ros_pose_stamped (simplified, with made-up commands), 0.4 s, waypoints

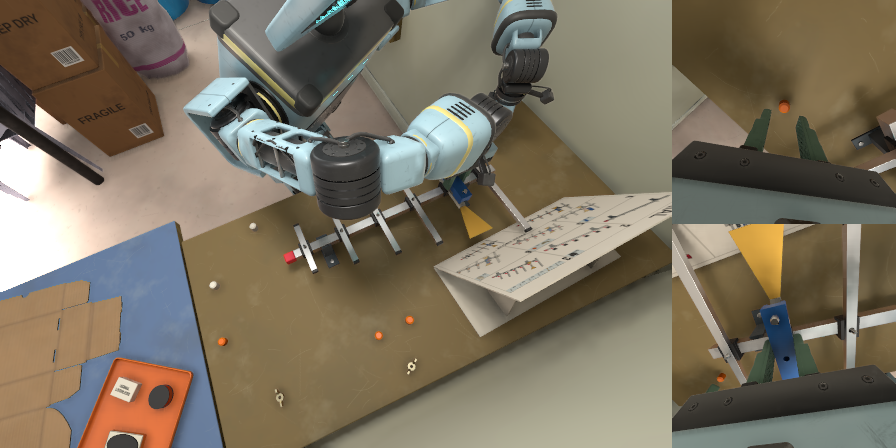R 487 -4 124, 1 0 -100, -50 -86 0, 27. L 486 244 65, 0 0 -100, 17 -99 0, 36. Base. Camera 539 -465 779, -31 28 -91, 80 59 -9
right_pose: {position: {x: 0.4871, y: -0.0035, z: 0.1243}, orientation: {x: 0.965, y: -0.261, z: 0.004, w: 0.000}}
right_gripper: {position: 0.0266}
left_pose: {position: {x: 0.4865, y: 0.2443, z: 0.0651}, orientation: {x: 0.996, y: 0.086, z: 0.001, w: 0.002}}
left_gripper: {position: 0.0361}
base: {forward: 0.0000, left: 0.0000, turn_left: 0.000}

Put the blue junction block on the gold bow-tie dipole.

right_pose: {position: {x: 0.4875, y: -0.0045, z: 0.1052}, orientation: {x: 0.965, y: -0.261, z: 0.004, w: 0.000}}
right_gripper: {position: 0.0000}
left_pose: {position: {x: 0.4864, y: 0.2444, z: 0.0643}, orientation: {x: 0.996, y: 0.086, z: 0.000, w: 0.002}}
